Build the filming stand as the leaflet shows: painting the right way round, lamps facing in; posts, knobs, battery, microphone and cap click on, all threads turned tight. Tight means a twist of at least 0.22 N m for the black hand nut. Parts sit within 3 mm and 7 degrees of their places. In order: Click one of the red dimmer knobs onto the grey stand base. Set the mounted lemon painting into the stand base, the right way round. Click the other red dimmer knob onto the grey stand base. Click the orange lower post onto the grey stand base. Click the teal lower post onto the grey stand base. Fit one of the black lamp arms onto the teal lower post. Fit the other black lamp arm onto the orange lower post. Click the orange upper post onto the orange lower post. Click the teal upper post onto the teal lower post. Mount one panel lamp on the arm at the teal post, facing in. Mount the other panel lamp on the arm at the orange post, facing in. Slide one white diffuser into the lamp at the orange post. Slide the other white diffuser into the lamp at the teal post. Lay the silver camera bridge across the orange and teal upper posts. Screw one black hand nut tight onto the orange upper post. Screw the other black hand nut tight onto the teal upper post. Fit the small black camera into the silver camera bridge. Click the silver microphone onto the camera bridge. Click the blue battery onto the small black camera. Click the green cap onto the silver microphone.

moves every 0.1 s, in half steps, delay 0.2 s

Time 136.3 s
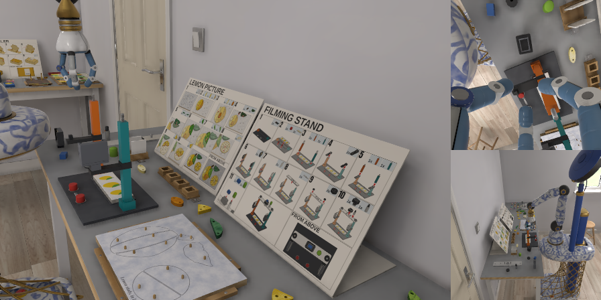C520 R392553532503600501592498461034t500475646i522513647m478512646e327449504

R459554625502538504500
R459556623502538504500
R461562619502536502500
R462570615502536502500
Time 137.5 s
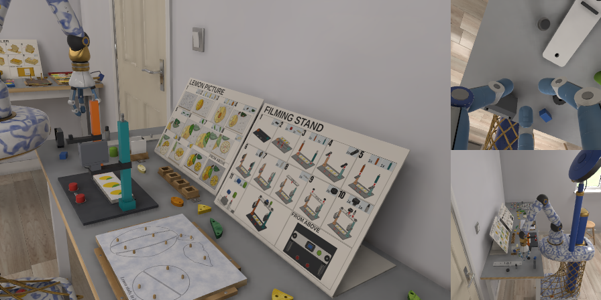C520 R373587589500600499551499414034t500475646i522513647m478512646e352459547

hold
B496501500
B486504500
B473507500
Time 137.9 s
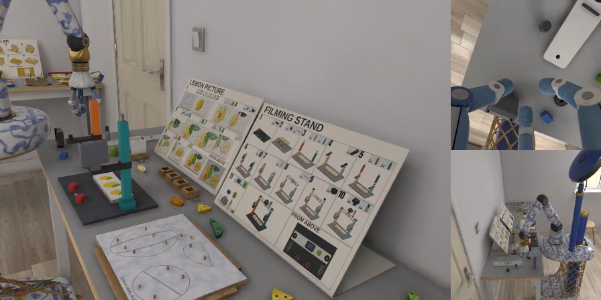C520 R372588589500600500551500414034t500475646i522513647m478512646e352459547

B463510500
B459511500
B462511500
B471508500
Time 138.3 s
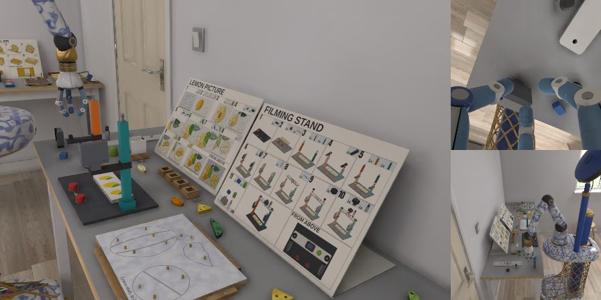C520 R358587585500600500551500414034t500475646i522513647m478512646e338459543

B485504500
hold
R504502502500500502500
R500500500
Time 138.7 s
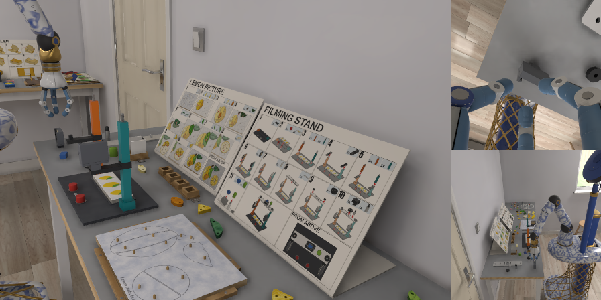C520 R351587583501600500551500414034t500475646i522513647m478512646e330459540

hold
hold
hold
hold
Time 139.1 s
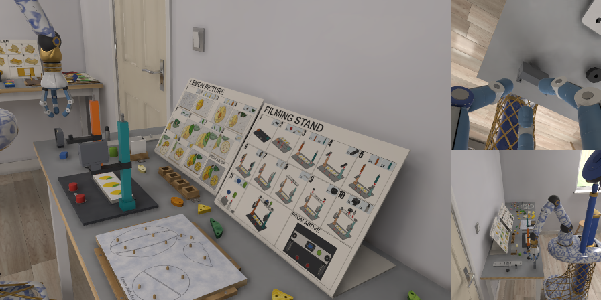C520 R351587583500600500551500414034t500475646i522513647m478512646e331459540

R498502500
R498506498
R498516498
R500524498
R500518500
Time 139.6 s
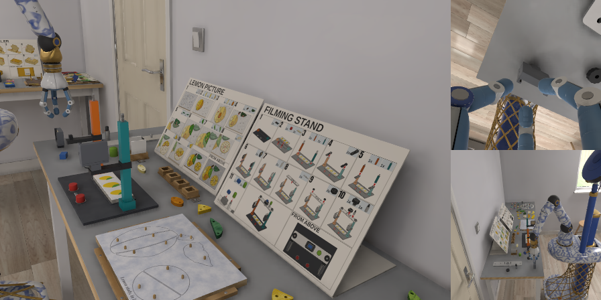C520 R350589583500600500551500414034t500475646i522513647m478512646e331460541

hold
hold
hold
R500524498500498500500
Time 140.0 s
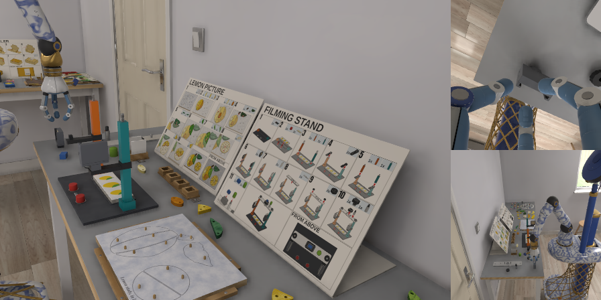C520 R350591583500600500551500414034t500475646i522513647m478512646e332461543

R500548496
R502558496500498498500
R502552496500498498500
R500532498
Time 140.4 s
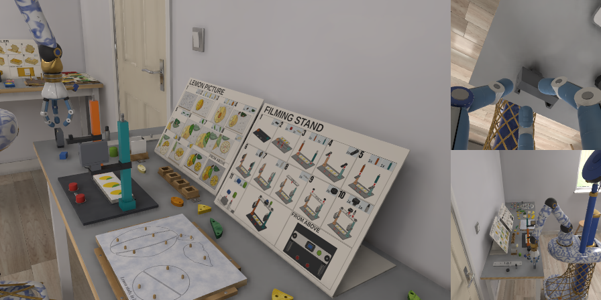C520 R350600582500600500552500415034t500475646i522513647m478512646e335465549

hold
hold
hold
Rt500502500i497498500m502499500
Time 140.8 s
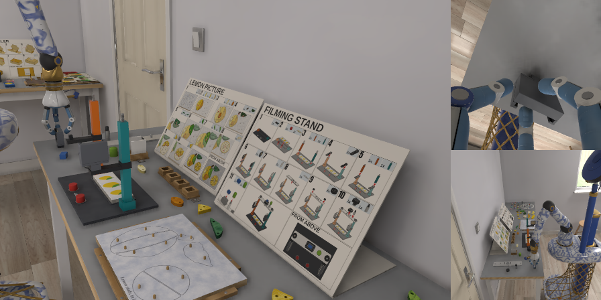C520 R350604582500600500553500415034t500475646i522513647m478512646e336468552

Rt500504500i495497500m504498500
hold
Rt500504500i495497499m504498500
Rt500504500i495497499m504498500
Rt500504500i495497500m504498500
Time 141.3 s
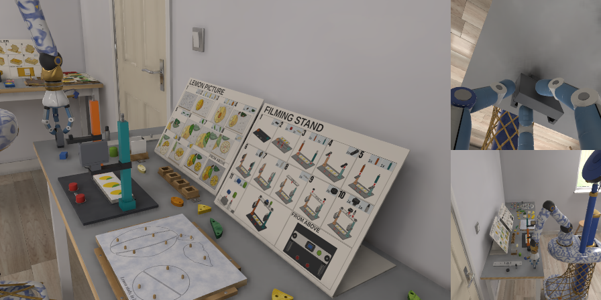C520 R350604582500600500553500415026t500478646i518510647m482511647e336468552

Rt500504500i496498500m504497500
Rt500504500i496498500m504497500
Rt500499500i499500500m501499500
Rt500506497i490494495m509495495
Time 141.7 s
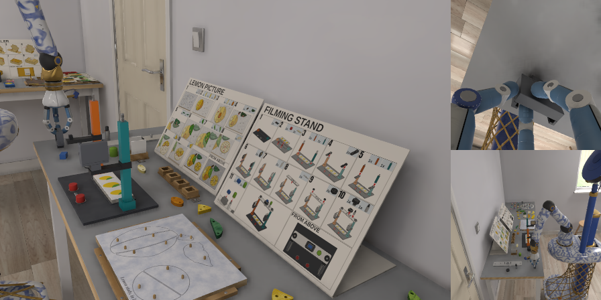C520 R350604582500600500553500415017t500483647i513508647m485508647e336468551

Rt500514493i482489488m518490489
Rt500519490i476486483m524487484
R500496498
R502472496500496500500
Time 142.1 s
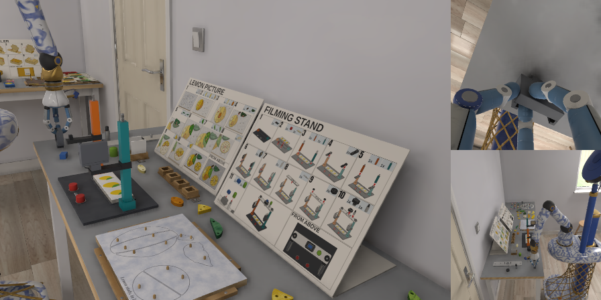C520 R350604582500600500553500415013t500485646i512506646m487507646e336468552

R506446485500490500500
R519424456500474502500m522489485
R536416426500456502500
R550424402500440500500
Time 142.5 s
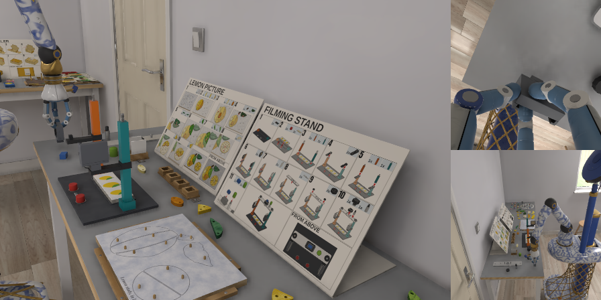C520 R352594578500600500560500420012t500485645i512506646m487507646e334461542

R554436387498430500500
R557444381498422500500
R559448379498418500500
R559450379498418500500
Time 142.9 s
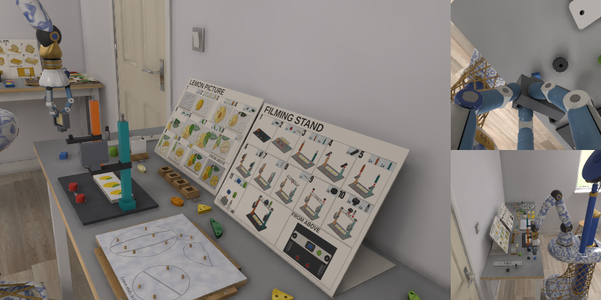C520 R364579556501600501591500458012t500485645i512506646m488507646e331452520

R559450379498418500500
R559450377498420500500
R559450377498424498500
R559456379498434498500
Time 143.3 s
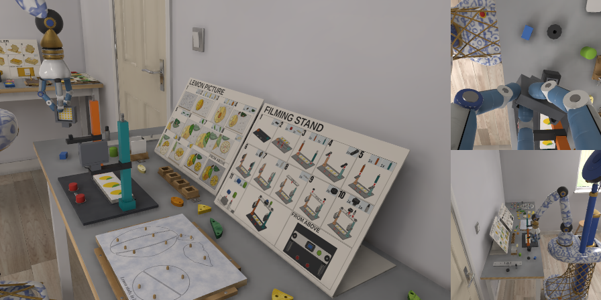C520 R376569530500600501599500517012t500485645i512506646m488507646e324449508

R556466383498444498500
R543494411496464500500
R526516445496482500500
R513516474i477489484
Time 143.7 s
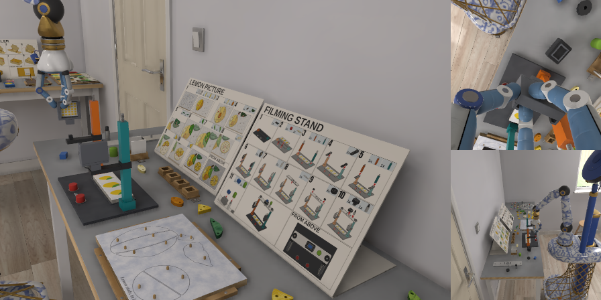C520 R387563508500600501585500553012t500485645i512506646m488507646e325449504

R505506491
hold
R500500500
R500500500500500498500
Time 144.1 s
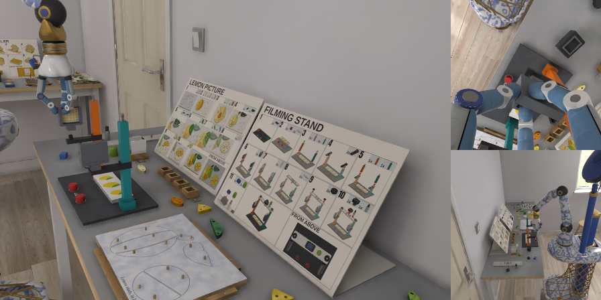C520 R389565505500600500583500556012t500485645i512506646m488507646e328450504

R498504498
R496506496502500496500
R495508494
R495508494502502496500
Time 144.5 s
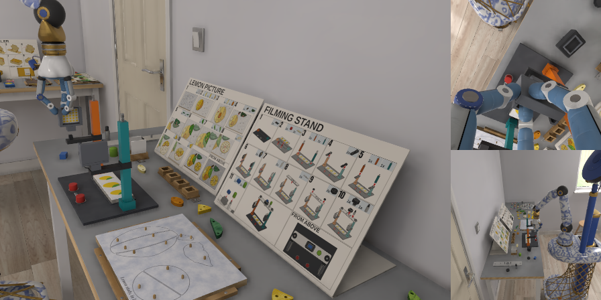C520 R389566505501600500583499556012t500485645i512506646m488507646e327450504

R498508496
R500506498
R498504498
R498504498
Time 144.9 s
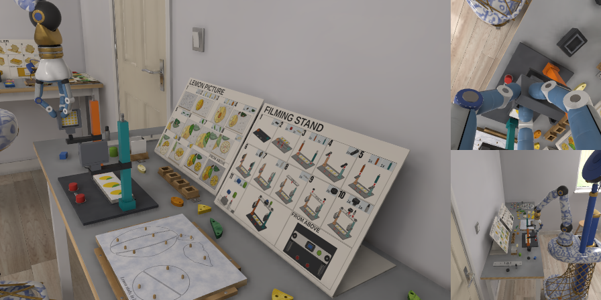C520 R388567504503600501583497555012t500485645i512506646m488507646e327450504

R500502500
R500502500
R500502500
R500504500
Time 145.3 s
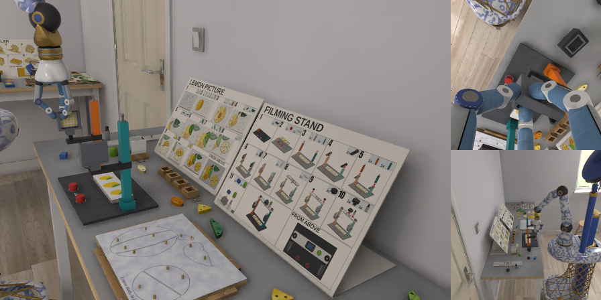C520 R388568504503600501583497555012t500485645i512506646m488507646e328450504

hold
R500504500
R500506500
R500508500
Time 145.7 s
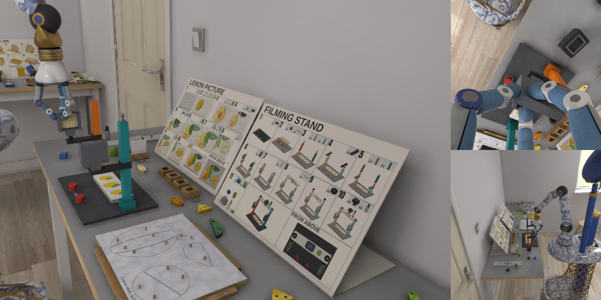C520 R388569504503600501583497555012t500485645i512506646m488507646e328450504

R500508500
R500508500
hold
R500502500t500516492m523490485
